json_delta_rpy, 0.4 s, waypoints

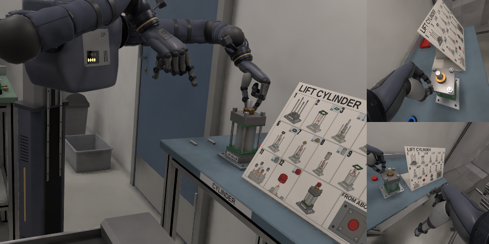R 468 -109 254, 1 26 -97, 100 -5 0, 72, tips 15 -12 123, 15 106 124, 6 44 74, -10 40 66, -21 39 60. L 593 150 166, 1 -21 -98, -100 -3 0, 0, tips 15 -36 124, 16 -58 126, 7 -44 66, -10 -41 58, -21 -40 53. Base. Camera 986 -1028 427, -45 86 -26, 87 48 9

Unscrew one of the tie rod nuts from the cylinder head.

{"right": {"position": {"x": -0.5, "y": 0.3, "z": 0.3}, "thumb": {"thumb_x": -0.2, "thumb_y": 0.3, "thumb_z": 0.1}, "index": {"index_x": -0.1, "index_y": 0.1, "index_z": 0.2}, "middle": {"middle_x": -0.1, "middle_y": -0.2, "middle_z": 0.6}, "ring": {"ring_x": -0.1, "ring_y": 0.3, "ring_z": -0.2}, "little": {"little_x": -0.3, "little_y": 0.2, "little_z": 0.6}}, "left": {"position": {"x": 0.5, "y": 1.3, "z": 0.6}, "rotation": {"roll": 0.2, "pitch": 0.2, "yaw": 50.0}, "thumb": {"thumb_x": 1.6, "thumb_y": -15.2, "thumb_z": -5.3}, "index": {"index_x": 2.9, "index_y": 17.4, "index_z": -6.6}, "middle": {"middle_x": 0.0, "middle_y": -1.0, "middle_z": -2.4}, "ring": {"ring_x": -0.5, "ring_y": -0.8, "ring_z": -1.2}, "little": {"little_x": 0.1, "little_y": -0.8, "little_z": -1.6}}}
